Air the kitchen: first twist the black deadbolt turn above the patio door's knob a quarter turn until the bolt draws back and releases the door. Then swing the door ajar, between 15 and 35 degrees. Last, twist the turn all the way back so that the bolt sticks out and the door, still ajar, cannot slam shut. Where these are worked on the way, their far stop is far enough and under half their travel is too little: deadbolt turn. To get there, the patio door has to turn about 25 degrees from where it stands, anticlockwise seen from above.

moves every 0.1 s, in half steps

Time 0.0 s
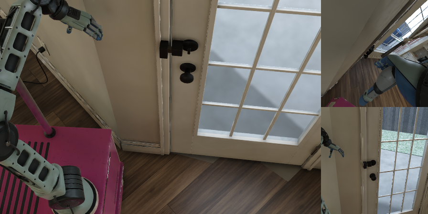C563 R434767459499600499600501493081t513490603i518589604m503590605r489590602l476588586e378759365

R498498501
hold
R499500498i501500500r500491501l500498501
R499500498m501500500r500464495l502480506
Ri502500500m502500500r502446473l505455497
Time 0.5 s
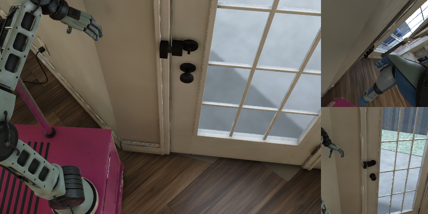C563 R434767458499600499600501493081t513490603i519589604m504590605r489567602l477576590e378759365

Rr502456456l506448474
Rr502478462l504466460
hold
Rr500500495l500500487
Rt500501500i500499500m500499500r500501496l500501495
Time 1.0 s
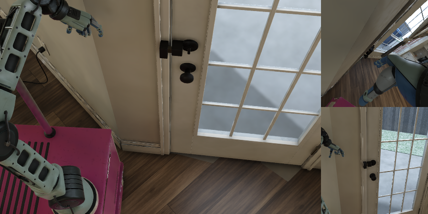C563 R434767459499600499600501493081t513489603i520589604m505590605r491533559l482533552e378759365

R502500499503500498500t500509501i500488501m500491500
R504500495508498493500t500511501i500485501m500488500e485504486
R509504492515496489500t500515501i500487501m500488500r500500499e468508472
R518508487524494486500t500513500i500489500m500488500
R529510482532492487500t500512500i500489500m500488500
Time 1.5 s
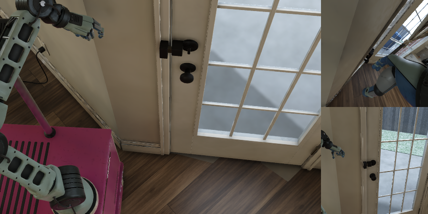C563 R438769457507599514600493496053t513507605i520570606m505573605r491534556l482533550e371761360

R537512479538490490500t500513500i500490500m500488500
R545514477538486495500t500512500i500488500m500488500
R550516474539484496500t500511500i500487500m500488500
R553520472540482498500t500510500i500494500m500488500
R558520472541480500500t500505500i500494500m500495500
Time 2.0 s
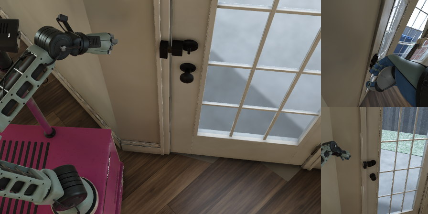C563 R451774452506587550599489508020t513523605i520555606m505555606r491534556l482533550e361765345

R562522472540482502500t500504500m500496500
R565526473540482502500t500500499i500497499
R568526473541484500500t501507498i499495498m500494498r500500499
R570528474540490498500t500501500i500500499m500499500
R572530478540496498500t500505499i500498500m500498499e579500433
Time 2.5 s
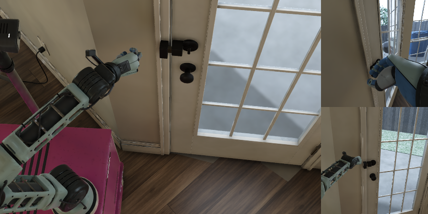C563 R468779446497564577598485517010t513528604i519550604m505551604r491534555l482533550e373766328

R572532485538500499500t500509498i500496500m500497499r500500498l500500498
R569532491535504501500t501512496i499494498m500495497r500500497l501500498
R567532497531506503500t500497502i500503501m500502501r500500501l500500501
R563530501527506503500t499492503l500500501
R560528505525506507500r500500502
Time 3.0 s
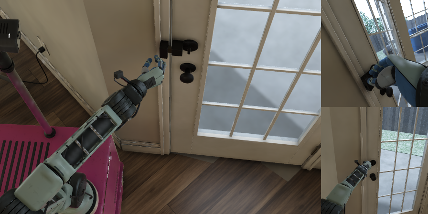C563 R488788444499535594598483508010t513529604i519551605m505551605r492534555l482533550e399767314

R558528509524506510500l500500501
R560530512524504510500
R562532513525500511500
R566534516524498514500
R564534517524498514500
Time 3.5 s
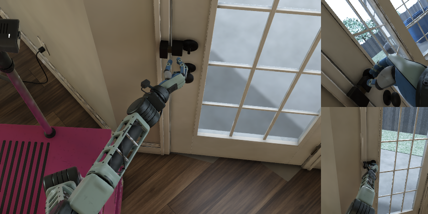C563 R506796447497512599600493504013t512527605i520552606m505552605r492534555l482533550e432773308

R557532516521498513500
R542522513516496512500
R528514509511498508500
R516508505506500503500
hold
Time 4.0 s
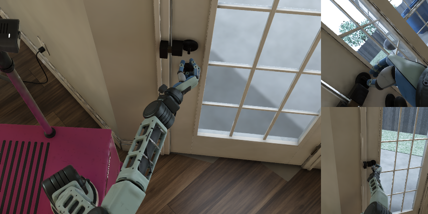C563 R515800450495500600600500505013t512527605i520552606m505552605r492534555l482533550e454784306

hold
R497498502500500500500
hold
hold
R500500509
R501504518
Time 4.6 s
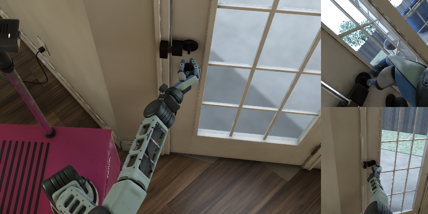C563 R515800451495500600600500505013t512527605i520552606m505552605r492534555l482533550e455784307

R502508529
R503506533
R505504534
R504502532
R502500529
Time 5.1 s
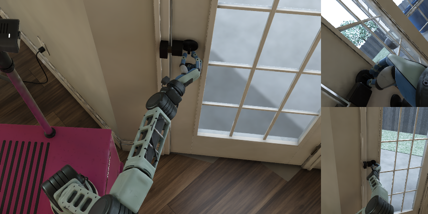C563 R517802458495500600600500505013t512527605i520552606m505552605r492534555l482533550e460783314

R502498524
R503498517
R501498513
R499498510t500501499
R499498507
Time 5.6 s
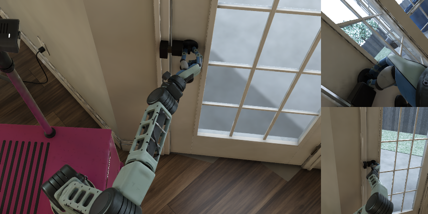C563 R517802463495500600600500505014t512526605i520552606m505552605r492534555l482533550e462782318

Rt501501499
hold
R497498502i500494500m500495500
hold
Rt501500500i500493499m500495500
Rt501500500i500493499m500495500
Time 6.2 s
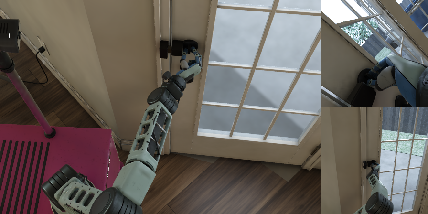C563 R517802463495500600600500505009t512526604i520547606m505547605r492534555l482533550e462782318

Rm500495500
Rt501507498i499496498m500497498
Rt502521493i497491496m499492495r500500498l501500498
Rt504532485i496485492m499487491
Rt505533483i496483492m499485491r500500497
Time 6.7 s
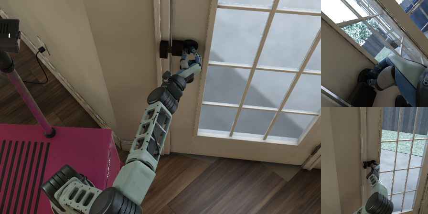C563 R517802463495500600600500505005t512528604i519545605m504545605r492534554l482533549e462782319

Rt505533483i497482491m499484491l501500498
Ri497482491r500500498
Rr500500498l500500498
Rm498485491r500500498l500500498
hold
Rr500500498l500500498
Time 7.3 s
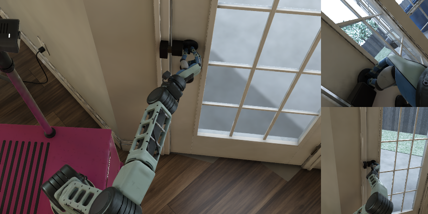C563 R517802463495500600600500505004t513528604i520545605m506545605r492533550l482533545e462781319

R497496502
R494496501
Rr500501498l500501499
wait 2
R495496503502500512500
R495496503504500528500r500501499l500501499
R497498502505498545500
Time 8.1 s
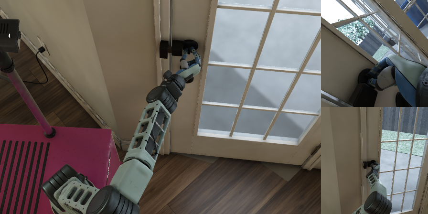C563 R517802463496498600599510504004t511528604i520544605m506546605r492534548l482534544e460780319

R494498501507498561500
R494498501509500569500
R494500501509500569500i496484492m498482489r499501500
R492498502509498569500
R492498502509498569500
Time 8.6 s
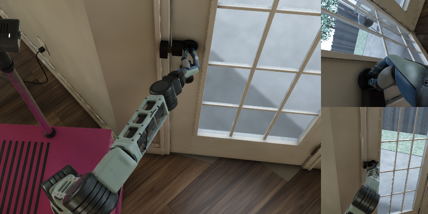C563 R517803463500489599575565507004t510529604i520544605m505547606r491536547l481535543e445769327

R492498502509498569500e441462554
R492498502509498569500e453470554
R490496503509498569500e465476552
R490496503509498569500
R492496502508498562500t507531484i496482491
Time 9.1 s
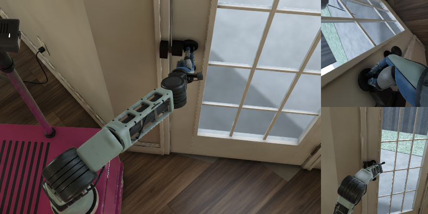C563 R517803463509484598520597514004t511529604i520545606m505547606r491536547l481535543e433762341

R492496502508498555500
R492496502507498542500
R494496501504498528500
hold
R495496503502500503500
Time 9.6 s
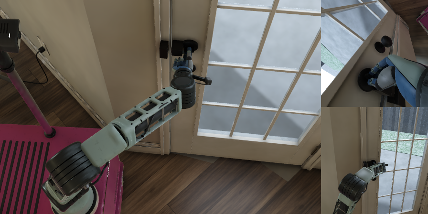C563 R516803463514484598487598518005t512529604i519545606m505547605r491536547l481535543e435762344

hold
hold
R496496500t505532483m499482490
R495496496
R495496491500498500500
R494496490
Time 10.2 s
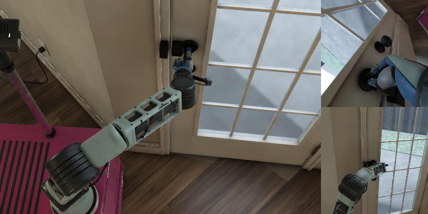C563 R516803463515484598486597518005t511529604i519545606m505547606r491536547l481535543e435762344

R496496489
R497496486502498499500
R496496481
R497496479500496500500
R497498474500494500500
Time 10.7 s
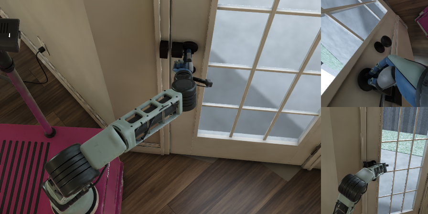C563 R516803461513484598486597518005t511530604i519545606m505548606r491536547l481535543e435762343

R496498472502494499500
R497496467502494499500
R497496463502494499500
R498496455502494499500
R498496448500492500500
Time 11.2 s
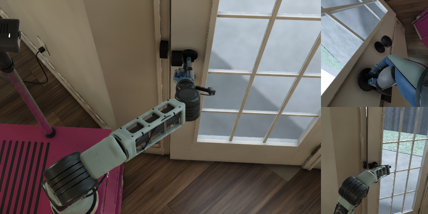C563 R516803452507484598485597517004t511530604i519545606m505548606r491536547l481535543e434763337

R500496436500488500500
R502496418502486499500
R506498405502484499500
R509498401502484499500
R512498404500484500500
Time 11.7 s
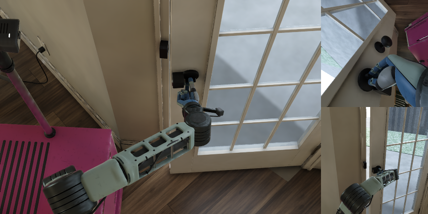C563 R517803430495484599483597515004t511529604i519545606m505547606r491536547l481535543e434766325

R516498406500484500500
R518498410502484499500
R521498410502484499500
R523498414500484500500
R524500420500486500500
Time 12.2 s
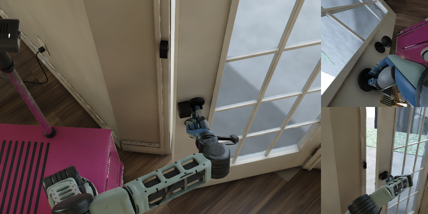C563 R522803404480484597481597512004t510529604i519545606m505547606r491536547l481535543e440774312

R522500433500488500500
R516498447500490500500
R513498465500492500500
R507498480502494499500
R502498492
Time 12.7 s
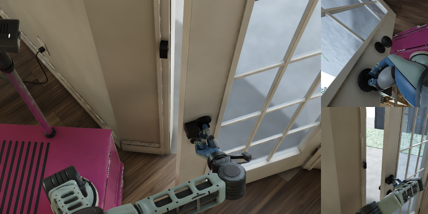C563 R527803390472484595481598511004t510528604i519544605m505546606r491536547l481535543e445780305

hold
hold
R498498505503500489500
R500498504509500475500
R501498502517500456500
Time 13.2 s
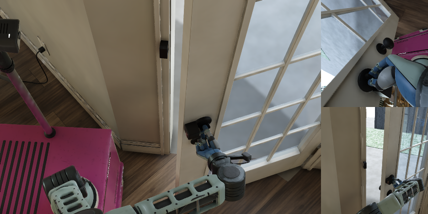C563 R527803390470484594490599514004t511528604i519544605m505546605r491536547l481535543e444780304

R501498502519500441500
R501496502521502435500
R502496503523502434500
R502494503523502432500
R501494502522500433500
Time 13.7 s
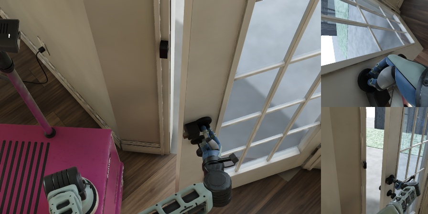C563 R528803390460486591546582533004t511528604i519544605m505545605r491536547l481535543e439787291

R499494503521500435500m499485491
R499494503523502434500
R499494503523502434500
R499494503523500434500
R499496503523500434500e551620439
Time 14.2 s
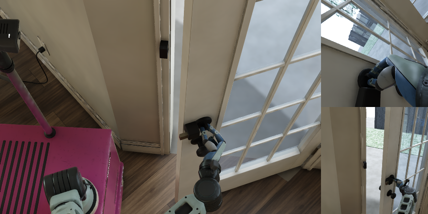C563 R528802390454495589583532545004t511528604i519545605m505545605r491536547l481535543e444809273

R497496504521500435500e557628450
R497496504521500440500e558622465
R497496502518500446500e554610479
R497498502512500461500e542584488
R497498504510500476500t502533482i496481490m499487492e528552496
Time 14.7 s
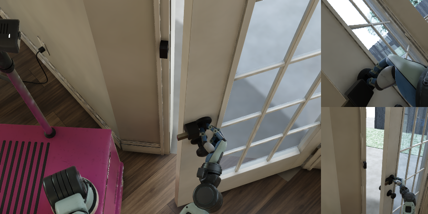C563 R528802390454504589586479546004t514528604i519546606m505544605r491536547l481535543e458838265

R497498502505500488500e515526498
Rt499533482m499489493
hold
hold
R497496504498498508500t498518493i497490496m499494497
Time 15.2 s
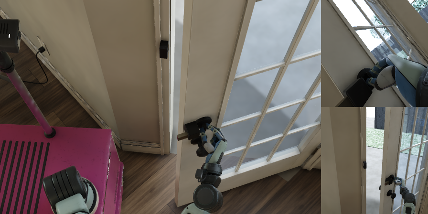C563 R528802390454504589586474545005t515528604i521546606m506543604r491536547l481535543e459841264

R497498504495498516500t499500500i499500500m499500500
R497500504492500523500t500499500i500502500m500501500
R497500502490500524500t500498500i501503500m500503500
R499498498494500515500t500497500i501504500m500503500
R500498491t500496500i500506500m500506500r500500501l500500501
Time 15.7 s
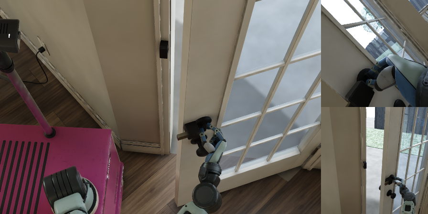C563 R528802389454501589588491546012t515524604i521550606m505547605r491536547l481535543e454831265

R501498481t499497500m500506500r501497503l501498504
R503498473t498498500i499504499m500507500r500498505l500499503
R509498458t498488500i499511499m500513500r500499503l501498504
R513498446t498488500i500512500m500513501r500500502l500500503
R518498437t499492500m500510500r500500502
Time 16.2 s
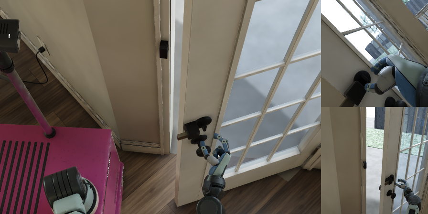C563 R531802378454501589588491546037t513514604i520563605m506563605r492534552l482533548e450833263

R518500437l500500501
R515498450r500500502l500500501
R511498462r500500502
R505498476
R502496487l501500501
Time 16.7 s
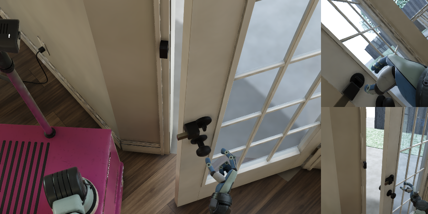C563 R535802366454501589588491546040t512513604i520565606m506565605r492533555l482533549e447835261

R501496497r500500501
hold
Rl500499500
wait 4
R497498506
hold
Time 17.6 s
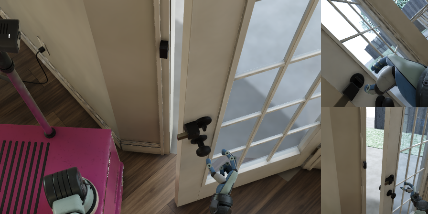C563 R535802366454501589588491546040t512513604i520565606m506565605r492533555l482532550e447835261

hold
hold
hold
hold
hold
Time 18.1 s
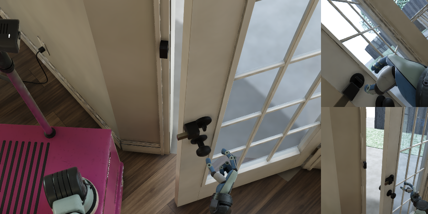C563 R535802366454501589588491546040t512513604i520565606m506565605r492533555l482532550e447835261

hold
hold
hold
hold
hold
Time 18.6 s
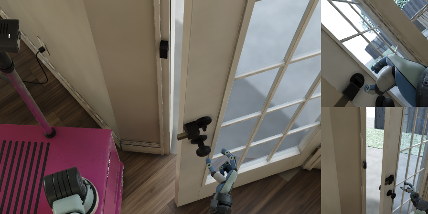C563 R535802366454501589588491546040t512513604i520565606m506565605r492533555l482532550e447835261

done
